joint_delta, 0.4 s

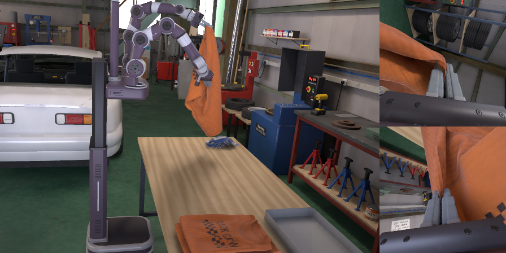R joints 10 8 38 95 80 44 -131, 520 -118 1323, 47 61 -64, -81 58 -5, 7. L joints -22 -3 6 87 1 24 -91, 534 -5 1665, 84 -35 -42, 40 -15 91, 7. Torso joints 992. Base. Camera -106 -2235 1654, 23 93 -27, 97 -22 7

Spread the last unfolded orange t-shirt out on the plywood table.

R488436452541404389562497 L542465508539492503508498 B500500500
